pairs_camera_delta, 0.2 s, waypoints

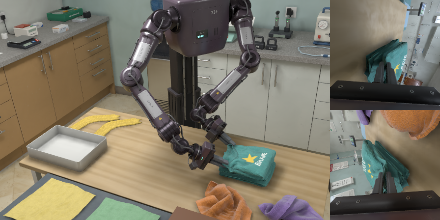R 251 226 1508, 91 38 16, -41 78 48, 7. L 303 157 1625, 71 63 -31, 32 -68 -65, 5. Base. Camera 985, -5 -88 -47

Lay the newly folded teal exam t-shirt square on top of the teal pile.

R: position x=-1 y=+0 z=+1 rotation rx=-0.1 ry=+0.0 rz=-0.1 grip=-2 | L: position x=-1 y=+0 z=+1 rotation rx=-0.1 ry=+0.0 rz=-0.1 grip=-1 | base forward=+0 left=+0 turn_left=+0.0
